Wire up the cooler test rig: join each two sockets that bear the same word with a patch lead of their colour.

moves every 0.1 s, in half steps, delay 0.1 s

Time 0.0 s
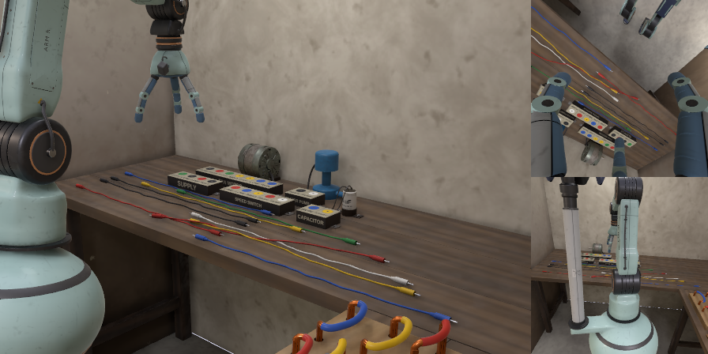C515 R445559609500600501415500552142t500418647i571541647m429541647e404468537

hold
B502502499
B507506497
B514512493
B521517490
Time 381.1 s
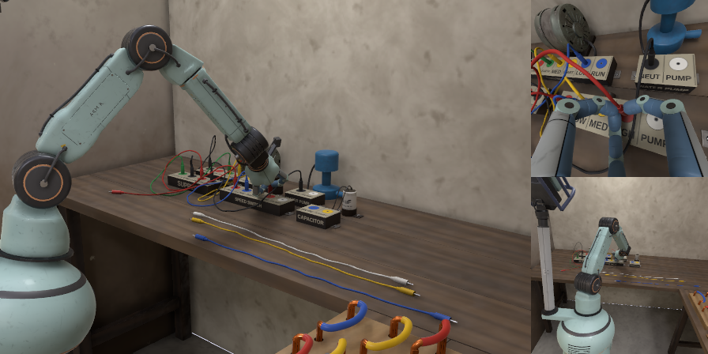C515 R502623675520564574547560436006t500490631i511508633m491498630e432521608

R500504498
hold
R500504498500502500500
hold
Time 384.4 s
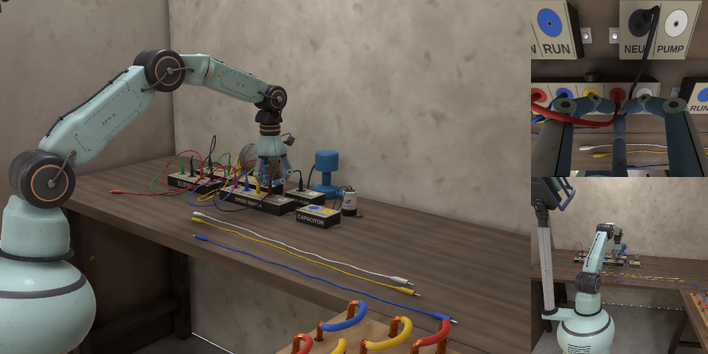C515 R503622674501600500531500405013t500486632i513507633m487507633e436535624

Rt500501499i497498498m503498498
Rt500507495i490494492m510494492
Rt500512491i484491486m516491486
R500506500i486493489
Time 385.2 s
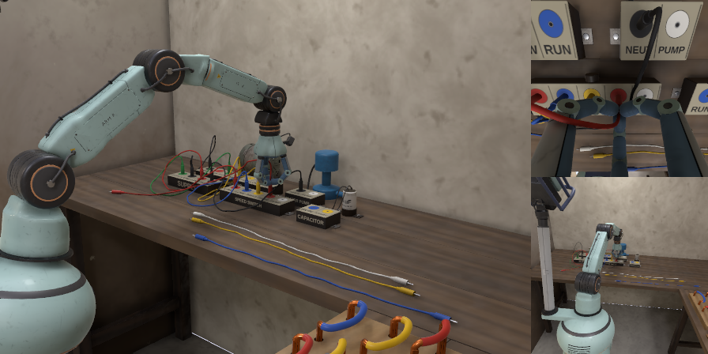C515 R503622675501600500531500405003t500490631i508504630m492505630e436535624

R500532500t500509495i489494492
R500530500
R500532500t500510494i488493491
R502532500i487492490m514492489
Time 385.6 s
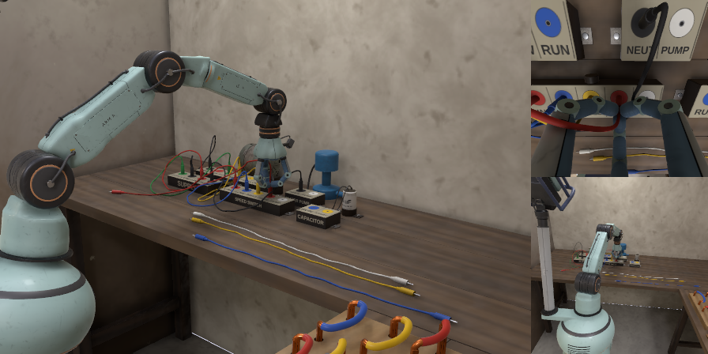C515 R503624675501600501531501405004t500490631i508505630m491505630e436536624

Rt500512493i485490488m516491488
R502528498t500513492i483489486m518489486
Rt500514492i482488485m519489485
R502526498t500514491
R502516498
R502506498
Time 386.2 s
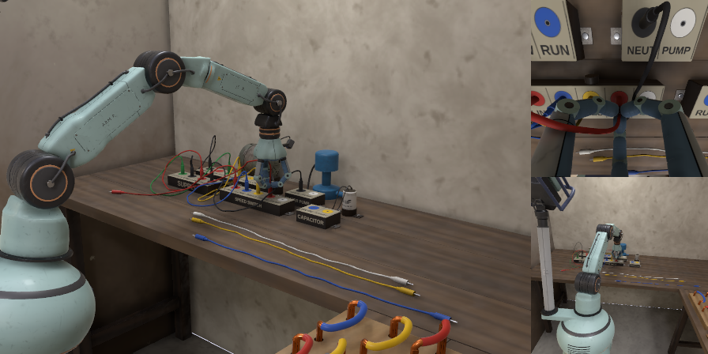C515 R503624675501600501531500405004t500490630i508506630m491505630e437536625

R502500498
R502498498t500513492i484490486m517490486
R502498500t500512493i486491488m515491488
Rt500510494i488492490m513493490
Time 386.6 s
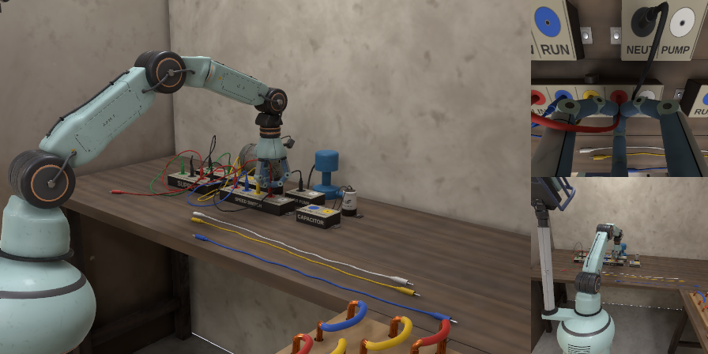C515 R503624675500600500531500405003t500490632i508505632m492505632e436536624

Rt500508495i491494492m510494492
R500500498t500506497i493495495m508495495
Rt500504497i495496496m506497496
Rt500503498i496497497m504497497
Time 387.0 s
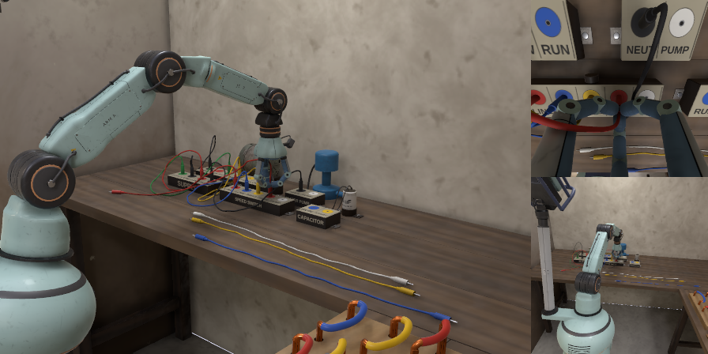C515 R503624675500600500531500405003t500490632i508505632m492505633e436536624

Ri497498497m504498497
Rt500498499i502500499m499501499
Rt500490501i510505500m490506500
Rt500484501i515509501m485509501
Rt500486501i514508501m486508501
hold
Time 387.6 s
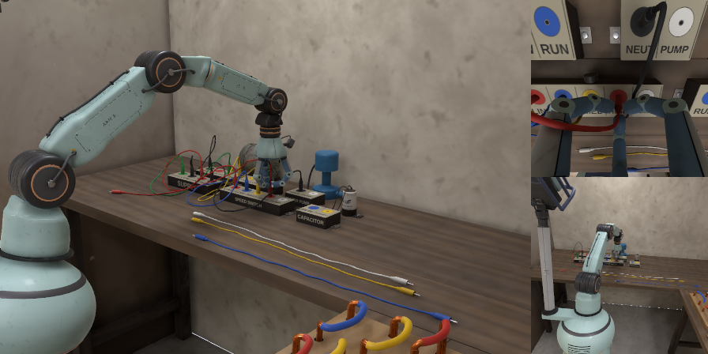C515 R503624674500600500531500405021t500480633i516509632m484509632e436536624

hold
hold
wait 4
R500498500
R500492500
